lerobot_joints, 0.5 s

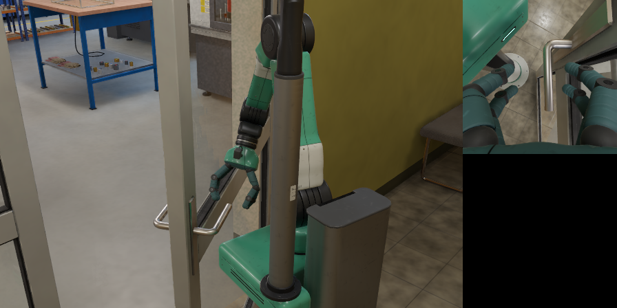R joints 12 10 141 30 55 -78, 275 62 1081, -25 48 -84, 75 65 14, 71, tips 18 -44 147, 18 43 146, -18 43 146, -18 -44 147. Torso joints 871. Camera -727 701 1775, 76 -49 -42, -54 -84 -1
{"j1.pos": 11.7, "j2.pos": 10.1, "j3.pos": 140.7, "j4.pos": 30.3, "j5.pos": 55.4, "j6.pos": -78.2, "grip.pos": 56, "thumb_x.pos": 18.3, "thumb_y.pos": -43.6, "thumb_z.pos": 146.6, "index_x.pos": 18.4, "index_y.pos": 43.4, "index_z.pos": 146.3, "middle_x.pos": -18.4, "middle_y.pos": 43.4, "middle_z.pos": 146.4, "ring_x.pos": -18.4, "ring_y.pos": -43.6, "ring_z.pos": 146.5, "t1.pos": 871.1}

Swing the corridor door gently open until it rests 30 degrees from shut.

{"j1.pos": 18.3, "j2.pos": 0.9, "j3.pos": 139.7, "j4.pos": 24.0, "j5.pos": 66.4, "j6.pos": -76.6, "grip.pos": 56, "thumb_x.pos": 18.3, "thumb_y.pos": -43.7, "thumb_z.pos": 146.3, "index_x.pos": 18.4, "index_y.pos": 43.7, "index_z.pos": 146.3, "middle_x.pos": -18.4, "middle_y.pos": 43.7, "middle_z.pos": 146.4, "ring_x.pos": -18.4, "ring_y.pos": -44.1, "ring_z.pos": 146.2, "t1.pos": 871.0}
